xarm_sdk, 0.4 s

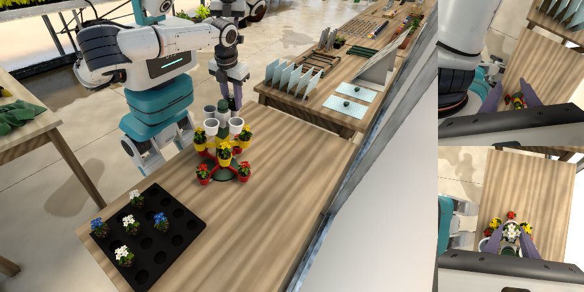R 389 58 309, 0 24 -97, 100 0 0, 42. L 200 260 409, 0 0 -100, 86 51 0, 50. Base. Camera 787 -501 749, -46 56 -69, 77 64 0
right.set_servo_cartesian([389.5, 58.5, 309.4, -180.0, -14.1, 90.0])
right.set_gripper_position(278)
left.set_servo_cartesian([199.6, 259.9, 408.6, -180.0, -0.1, 121.0])
left.set_gripper_position(332)
base.move(0.0, 0.0, 0.0)

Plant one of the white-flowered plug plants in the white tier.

right.set_servo_cartesian([389.6, 58.1, 307.4, -180.1, -14.1, 89.5])
right.set_gripper_position(351)
left.set_servo_cartesian([199.7, 260.2, 408.4, -180.0, -0.1, 120.9])
base.move(-0.2, 0.0, 0.0)
